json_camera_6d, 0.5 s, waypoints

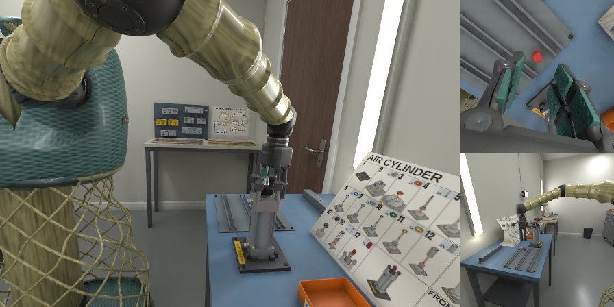R 130 119 658, -7 97 22, 53 22 -82, 42. Base. Camera 376, 6 -97 -22
{"arm": {"position": [0.130, 0.119, 0.658], "rotation": [0.846, -0.060, 0.529, 0.528, 0.221, -0.820], "gripper": 0.042}, "base": [0.000, 0.000, 0.000]}

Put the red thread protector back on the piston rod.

{"arm": {"position": [0.125, 0.199, 0.676], "rotation": [0.842, -0.071, 0.535, 0.536, 0.222, -0.815], "gripper": 0.042}, "base": [0.000, 0.000, 0.000]}
